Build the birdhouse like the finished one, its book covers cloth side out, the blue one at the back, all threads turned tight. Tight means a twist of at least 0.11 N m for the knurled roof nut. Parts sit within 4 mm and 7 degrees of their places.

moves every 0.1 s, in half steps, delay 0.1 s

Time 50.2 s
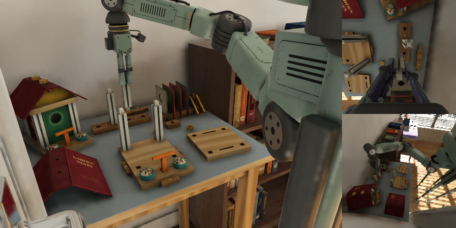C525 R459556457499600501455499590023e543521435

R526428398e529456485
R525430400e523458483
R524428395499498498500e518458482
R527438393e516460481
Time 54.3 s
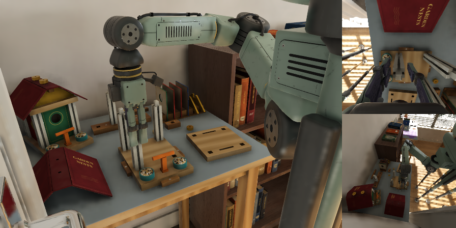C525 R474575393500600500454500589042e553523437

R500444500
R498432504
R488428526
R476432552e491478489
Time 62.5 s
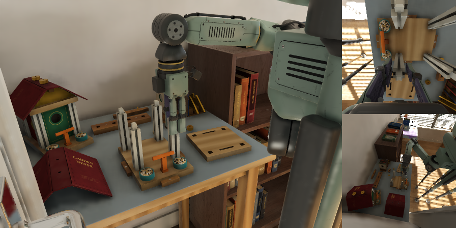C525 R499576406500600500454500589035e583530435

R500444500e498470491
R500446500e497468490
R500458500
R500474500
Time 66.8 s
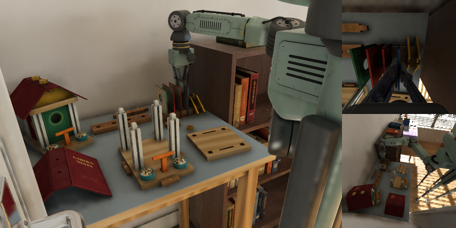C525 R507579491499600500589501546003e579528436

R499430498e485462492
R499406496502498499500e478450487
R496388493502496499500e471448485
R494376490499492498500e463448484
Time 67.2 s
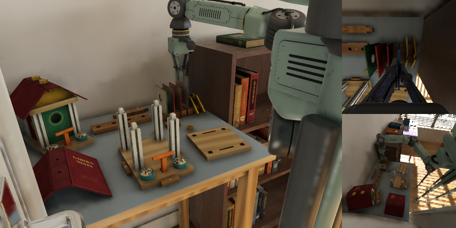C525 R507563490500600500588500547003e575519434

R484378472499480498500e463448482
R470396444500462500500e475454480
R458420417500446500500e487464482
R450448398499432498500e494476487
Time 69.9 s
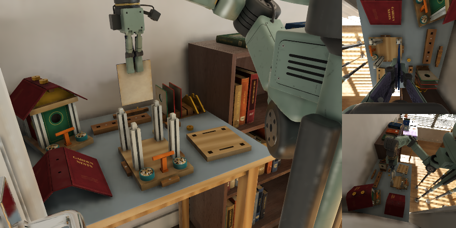C525 R474541424500600501453500589003e557514433

R503510500e510500499
R500512500
R500510500
R500512500
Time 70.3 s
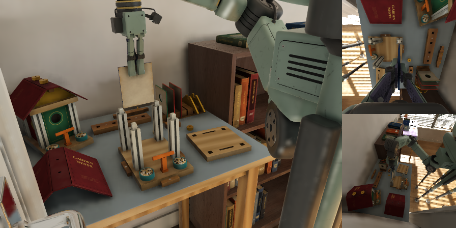C525 R474543424500600501453500588003e558514433

R500512500
R500510500
R500510500
R500512500
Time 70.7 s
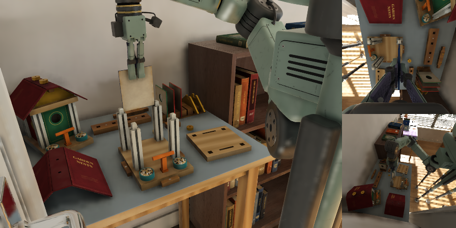C525 R474546424500600501453500588003e558515434

R500512500
R500508500
hold
hold
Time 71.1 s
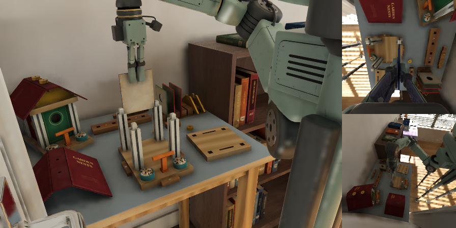C525 R474548424500600501453500588003e558516434

R500528500
R500558500e512526511
R500580500e515534514
R500586500e513538515
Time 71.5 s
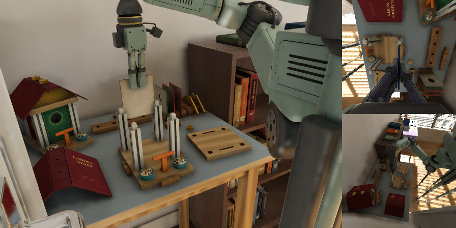C525 R474556424500600501454500589003e560521436

R500586500e510540515
R501576502e510536512
R500558500e508528509
R500534500
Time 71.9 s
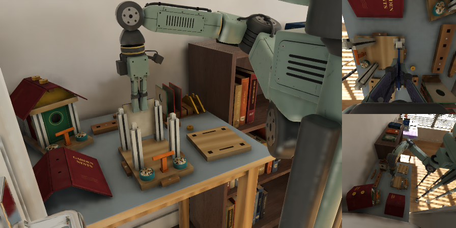C525 R474573424500600501454500589003e562528439

R502516499500498500500
hold
hold
hold
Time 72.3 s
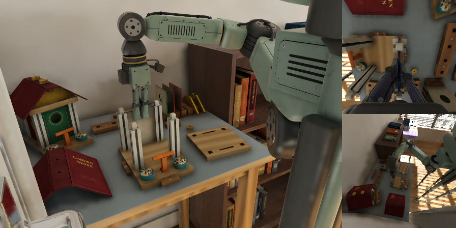C525 R474576424500600501453499588003e562529439

hold
R499500498500500500513
hold
R498498501
R500492500
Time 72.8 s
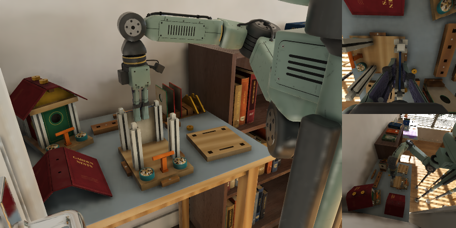C525 R474576424500600501453499588019e562529439

R500470500
R501444504500502500500
R507416520500516500500e503456485
R514408544500534500500e511448480
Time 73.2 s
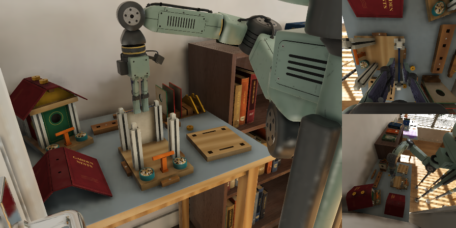C525 R475565425500600501457499590019e562524437

R525432576499558498500e524458482
R535468605499578498500e531474487
R538498618500586500500e532488491
R538510618500588500500e529494494
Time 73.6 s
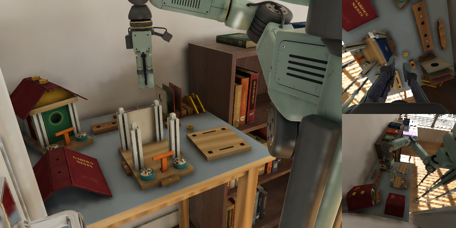C525 R480556442500600500499500600019e566518435

R538518615500588500500e519498497
R538524618502590499500e510502499
R538530618503590500500e503508503
R534532608503582500500e497512505
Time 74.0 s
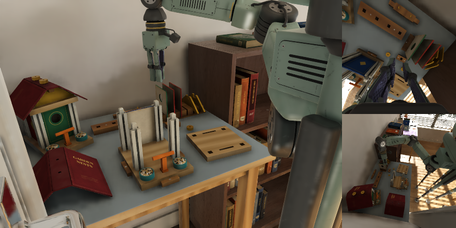C525 R488560467500600499560501580019e570518434

R530544587503566500500e497518508
R521556561502546499500e501526510
R509562532502524499500e503526510
R501558510e511526507
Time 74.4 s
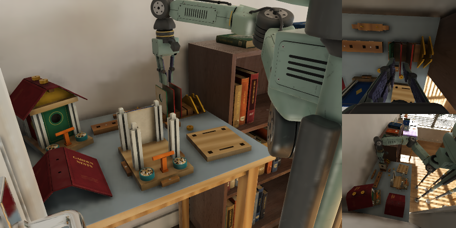C525 R494570483500600499588500547019e569522436

R497542500501500502500e510518505
R500528500
R500514500
hold
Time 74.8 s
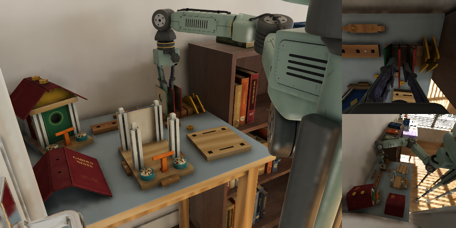C525 R494578484500600500589500546019e571526437

hold
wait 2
R500500500500500500481
R503500500
hold
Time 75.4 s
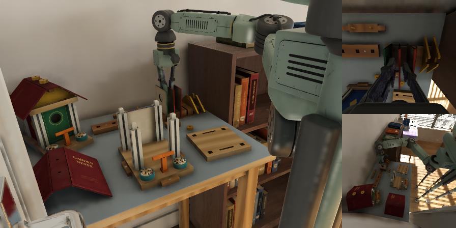C525 R494578484500600500589500546011e571526437

hold
hold
hold
hold
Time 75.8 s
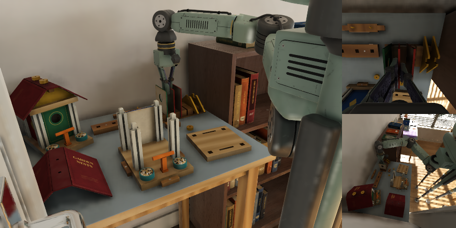C525 R494578484500600500589500546003e571526437

R500494500
R500472500
R500446500
R499420498e484462487
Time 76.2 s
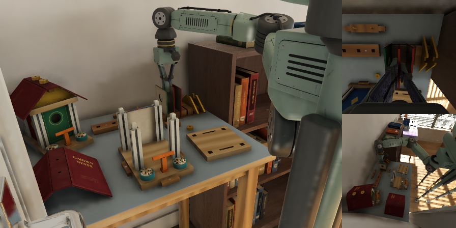C525 R494572484500600500589501546003e570524437

R499402496e480452483
R500384487e477448480
R499380474e480446477
R498404439e503450473
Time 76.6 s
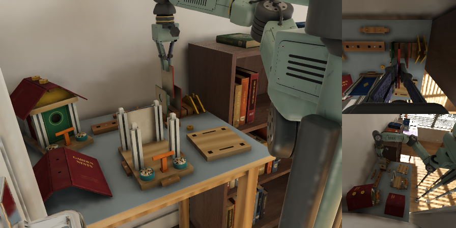C525 R494553482499600500589501546003e567517434

R496436403e529462475
R499464382e541488486
R498476375
R497484371
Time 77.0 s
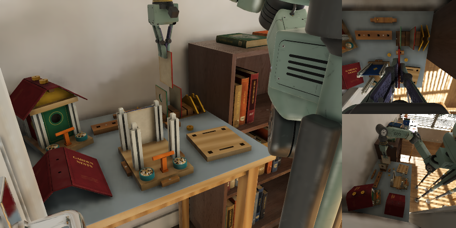C525 R493539458499600501589500546003e573508428

R497484371e520498496
R497484368499500498500e513500497
R497486374e508488491
R498500393e503494495
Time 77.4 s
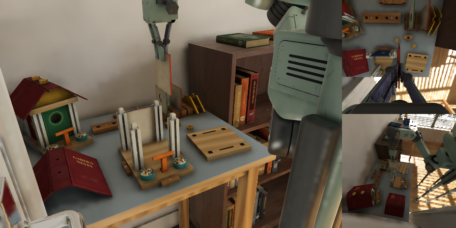C525 R493536434500600501589499546003e577507427

R498512415e495518512
R500524450e494528518
R500524482
R500516494
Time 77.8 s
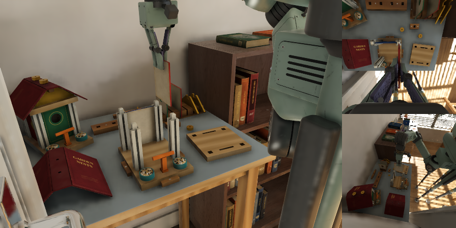C525 R492539419500600500589500546003e576509428

hold
hold
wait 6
R499502498
R500506494
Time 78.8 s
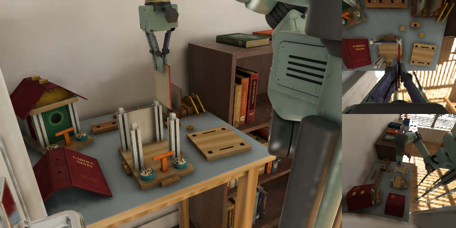C525 R492540419500600500589500546003e577510428

R500510494
R500510497
R500512500
R500512500
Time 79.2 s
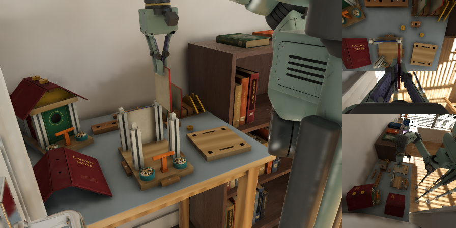C525 R492542418500600500589500546003e577511429

R500510500
R500510500
R500512500
R500512500
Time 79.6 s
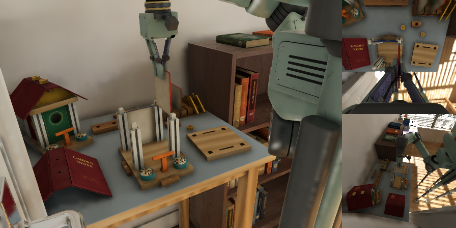C525 R492544418500600500589500546003e577511429

R500512500
R500500500
hold
hold
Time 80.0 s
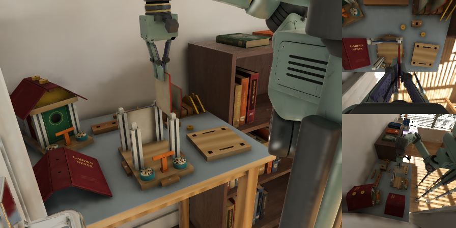C525 R492545418500600500589500546003e577512430

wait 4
R503500500
hold
hold
hold
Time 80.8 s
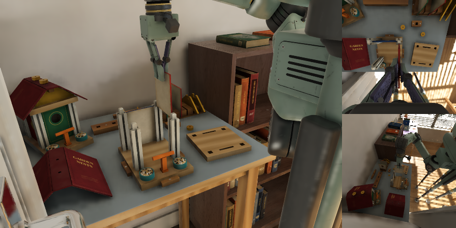C525 R493545418500600500589500546003e578512430

hold
R501502502
hold
R503502500
hold
R502502499
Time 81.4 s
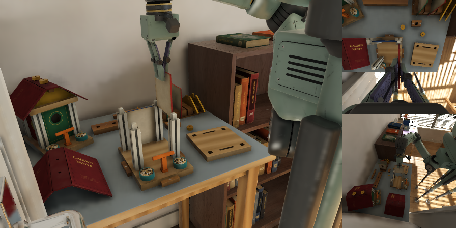C525 R493545418500600500589500546003e578512430

R500502497
R497502497
R497504500
R498504504
hold
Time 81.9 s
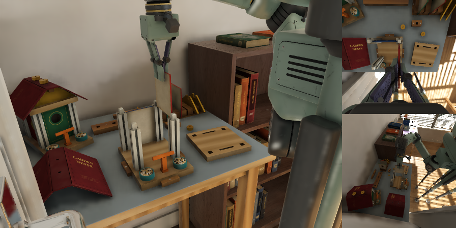C525 R493545418500600500589500546003e578512430

R503504503
R506504500
R504504499
R500504497
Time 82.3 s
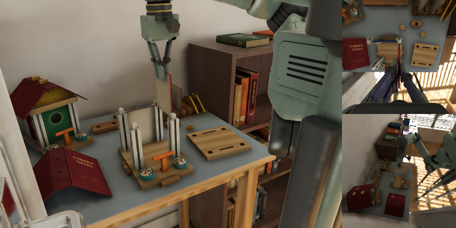C525 R493545418500600500589500546003e578513430

R497504500
hold
R498506501
R500508500
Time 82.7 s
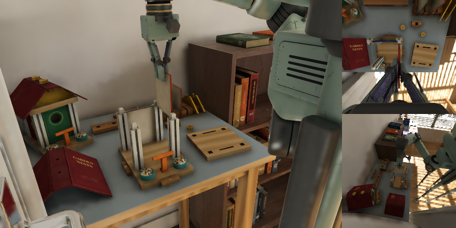C525 R493545418500600501589500546003e578513430

R501512502
hold
R498500501499500498500
R498500501
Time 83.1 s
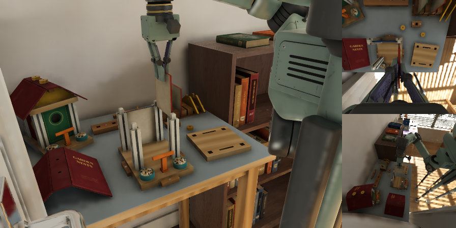C525 R493545418499600501589500546003e578513430

hold
hold
hold
hold
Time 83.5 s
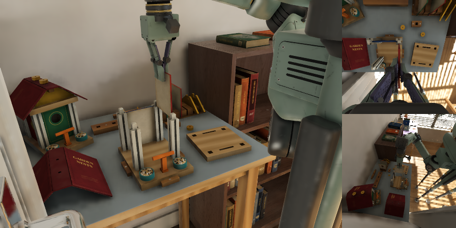C525 R493545418500600501589500546003e578513430

hold
R500502500
R500504500
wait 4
R500506503
R501506502
R502504499
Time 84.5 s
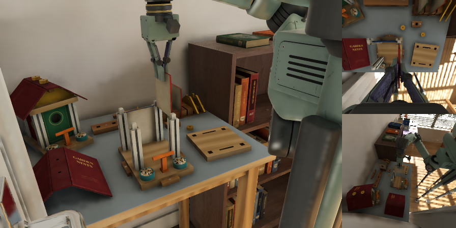C525 R493545418500600501589500546003e578513430

hold
hold
R499506498
R496504498
R497504500
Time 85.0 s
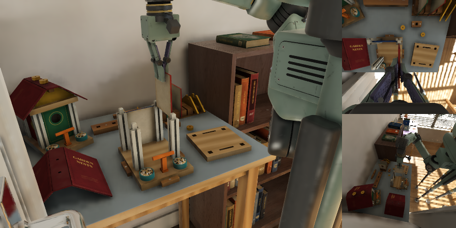C525 R493545418499600501589500546003e578513430

R498506504
hold
R500504503
R501504504
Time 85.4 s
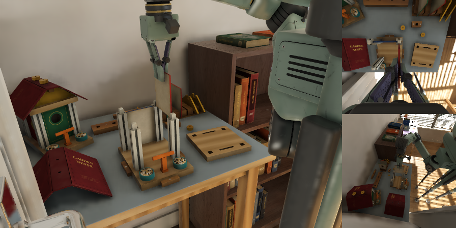C525 R493545418500600501589500546003e578513430

R503506503
R504506502
R503504500499500498500
R503504500
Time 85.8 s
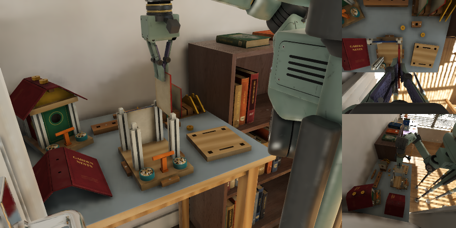C525 R493545418499600501589500546003e578513430

hold
R503504497
R502504496
R499504496
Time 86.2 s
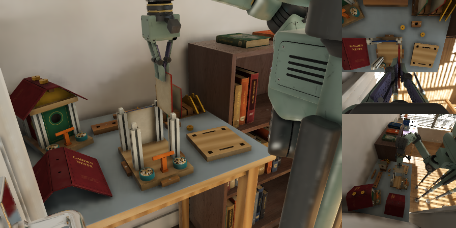C525 R493545418499600501589500546003e578513430

hold
R499506498
R499506498
R497504497
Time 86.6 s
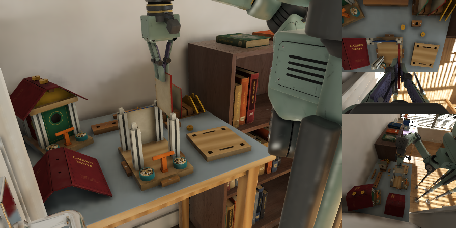C525 R493545418499600501589500546003e578513430

R497504500
R496506501
hold
R497504503
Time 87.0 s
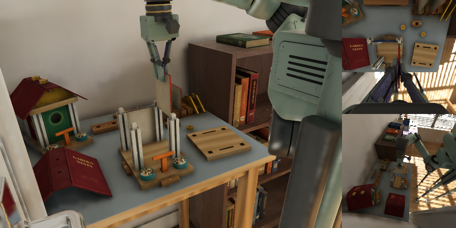C525 R492545418500600501589500546003e577513430

hold
hold
R497506503
R498506504
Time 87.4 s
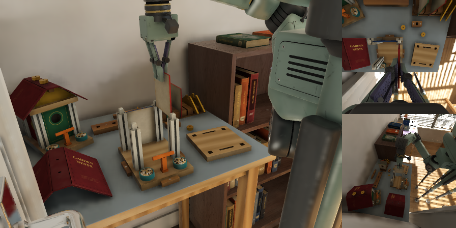C525 R492545418500600501589500546003e577513430

R501504504
R501504504
R501506504
R501506504
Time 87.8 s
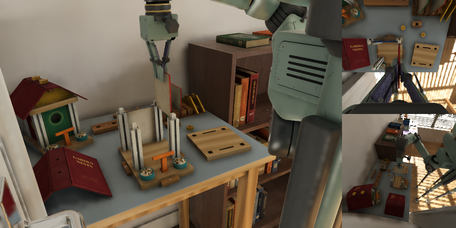C525 R492545418500600500589500546003e577513430

R503504503
R504504502
hold
R503506500
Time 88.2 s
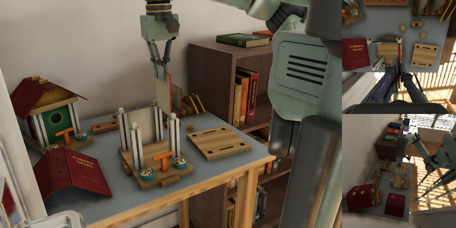C525 R493545419500600500589500546003e578513430

R503504500
R504504499
hold
hold
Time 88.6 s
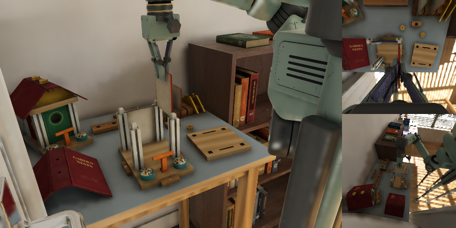C525 R493545419500600500589500546003e578513430

R502504499
R503506497
R502506496
R499504498
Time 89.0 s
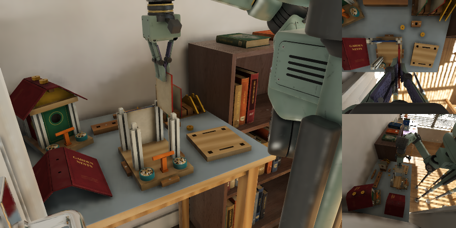C525 R494545418499600501589500546003e579513430

R498504501
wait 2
R501506502
hold
R500506497
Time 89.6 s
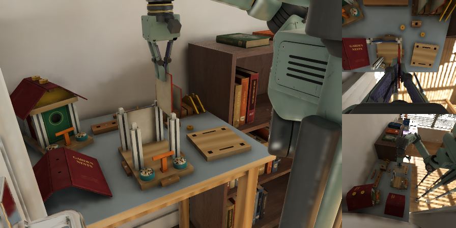C525 R493545418499600501589500546003e578514430

R500504494
hold
R500504497
R497506497
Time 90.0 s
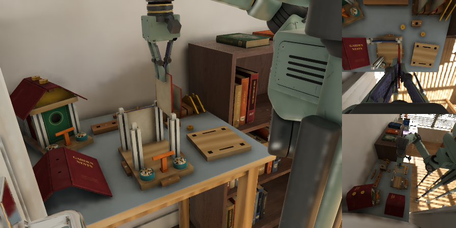C525 R493545417499600501589500546003e578513430

hold
R497504500
hold
R500506500
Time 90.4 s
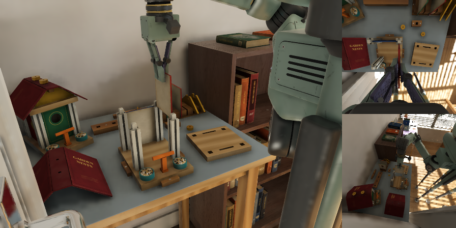C525 R493545417500600501589500546003e578513430

hold
R500504500
R500504500
hold
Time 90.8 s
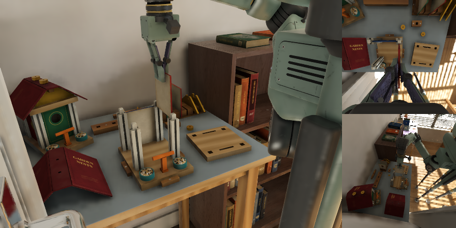C525 R493545417500600501589500546003e578513430

R497506500
hold
R496504501
R496504501
hold
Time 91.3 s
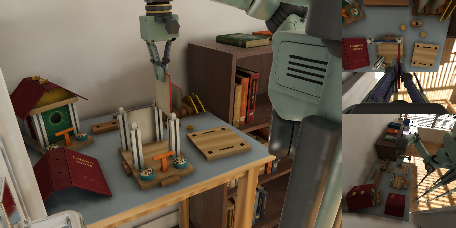C525 R492545418500600501589500546003e577513430

R498506501
R498506504
R498504504
R498504504
